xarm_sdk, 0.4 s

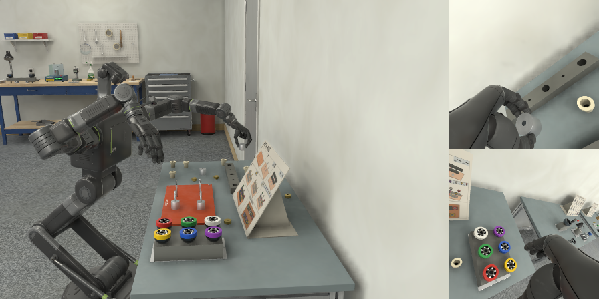R 473 -429 322, 0 0 -100, 88 -47 0, 96, tips 15 -12 123, 21 106 124, 4 106 125, -13 107 122, -28 104 102. L 571 503 128, 0 0 -100, -93 -36 0, 27, tips 14 -25 124, 25 -67 126, 6 -67 125, -10 -41 57, -21 -41 52. Base. Camera 1093 -1653 706, -27 93 -26, 96 28 -1
right.set_servo_cartesian([473.1, -429.4, 322.2, -179.8, -0.1, 61.9])
right.set_gripper_position(850)
right.move_thumb(15.0, -12.0, 123.1)
right.move_index(21.1, 105.6, 124.2)
right.move_middle(4.0, 106.3, 125.3)
right.move_ring(-12.5, 106.7, 121.6)
right.move_little(-28.1, 104.4, 102.2)
left.set_servo_cartesian([570.6, 503.5, 128.5, 179.9, 0.1, -69.0])
left.set_gripper_position(239)
left.move_thumb(14.4, -24.8, 124.1)
left.move_index(24.9, -67.1, 125.7)
left.move_middle(5.6, -66.6, 124.7)
left.move_ring(-9.5, -41.4, 57.2)
left.move_little(-21.4, -40.6, 52.1)
base.move(0.0, 0.0, 0.0)

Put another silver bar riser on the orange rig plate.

right.set_servo_cartesian([473.2, -429.8, 322.1, -179.8, -0.1, 61.9])
left.set_servo_cartesian([554.6, 402.6, 146.5, 179.7, 0.1, -69.1])
left.set_gripper_position(108)
left.move_thumb(16.9, -47.4, 117.3)
left.move_index(22.0, -54.3, 121.7)
left.move_middle(5.7, -56.6, 121.7)
left.move_ring(-10.5, -42.3, 56.4)
left.move_little(-21.1, -40.6, 52.0)
base.move(0.1, -0.1, 0.0)
